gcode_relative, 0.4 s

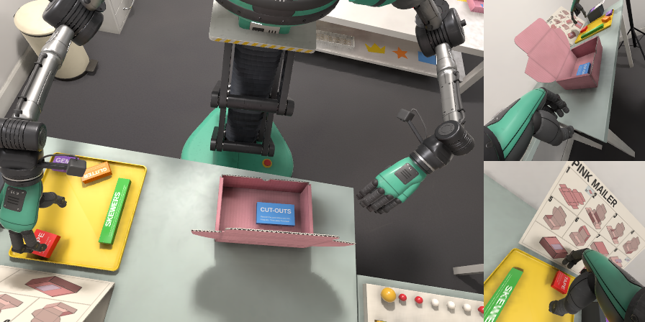R 561 -420 868, 0 0 -100, 98 -20 0, 77, tips 15 0 124, 24 93 125, 6 92 125, -10 40 66, -22 39 59. L 416 296 851, 10 -10 -99, -64 76 -14, 26, tips 15 -26 125, 21 -68 125, 4 -67 126, -12 -67 121, -27 -70 109. Base. Camera 680 -75 1524, -43 7 -90, -6 99 10

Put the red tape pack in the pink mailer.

T1 G91 G1 X18.3 Y-45.3 Z-32.3 A0.3 B0.3 C-1.0 S77.0
